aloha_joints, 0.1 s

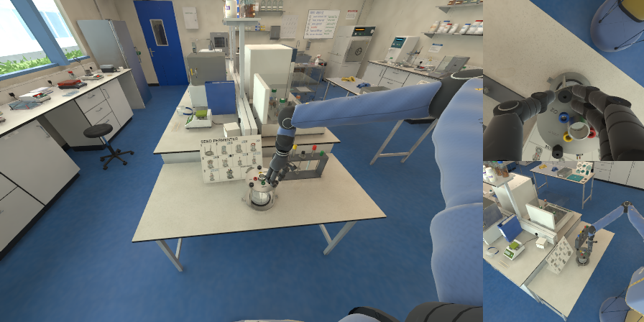R joints 104 45 -117 111 -71 3 35, 704 -271 1005, 0 0 -100, -49 87 0, 29, tips 0 -26 176, 15 25 178, -15 25 178. Torso joints 816. Base. Camera 142 -17 1641, 76 -9 -65, -12 -99 0
[1.810, 0.785, -2.037, 1.944, -1.237, 0.050, 0.618, 0.19, 0.000, -0.026, 0.176, 0.015, 0.025, 0.178, -0.015, 0.025, 0.178, 0.816, 0.000, 0.000, 0.000]

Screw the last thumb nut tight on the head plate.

[1.828, 0.775, -2.064, 1.941, -1.218, 0.061, 0.185, 0.19, 0.000, -0.026, 0.176, 0.015, 0.024, 0.177, -0.015, 0.025, 0.178, 0.816, 0.000, 0.000, 0.000]
